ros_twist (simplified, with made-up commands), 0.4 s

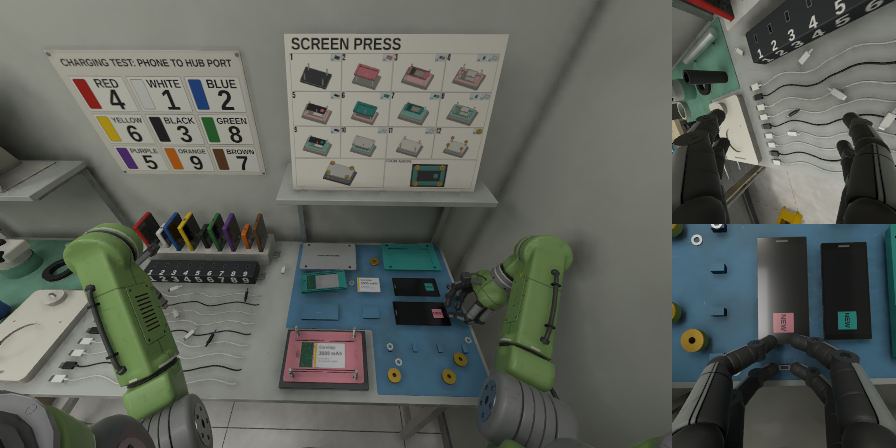R 463 -307 32, -1 39 -92, 100 2 0, 13, tips 18 -15 146, 18 15 147, -18 15 147, -18 -15 146. L 417 504 131, 19 47 -86, -26 -82 -51, 126, tips 18 74 147, 18 -74 146, -18 -74 146, -18 74 147. Base. Camera 116 3 653, 74 3 -68, 4 -100 0

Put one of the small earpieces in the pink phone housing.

right_twist: {linear: {x: 0.000, y: 0.000, z: -0.001}, angular: {x: 0.00, y: 0.00, z: 0.00}}
right_gripper: {position: 0.000}
right_thumb: {thumb_x: 0.000, thumb_y: 0.012, thumb_z: 0.000}
right_index: {index_x: 0.000, index_y: -0.011, index_z: 0.000}
right_middle: {middle_x: 0.000, middle_y: 0.002, middle_z: -0.002}
right_ring: {ring_x: 0.000, ring_y: -0.006, ring_z: 0.001}
left_twist: {linear: {x: 0.000, y: 0.000, z: 0.000}, angular: {x: 0.00, y: 0.00, z: 0.00}}
left_gripper: {position: 0.126}
left_thumb: {thumb_x: 0.000, thumb_y: 0.000, thumb_z: 0.000}
left_index: {index_x: 0.000, index_y: 0.000, index_z: 0.000}
left_middle: {middle_x: 0.000, middle_y: 0.000, middle_z: 0.000}
left_ring: {ring_x: 0.000, ring_y: 0.000, ring_z: 0.000}
cmd_vel: {linear: {x: 0.000, y: 0.000}, angular: {z: 0.000}}
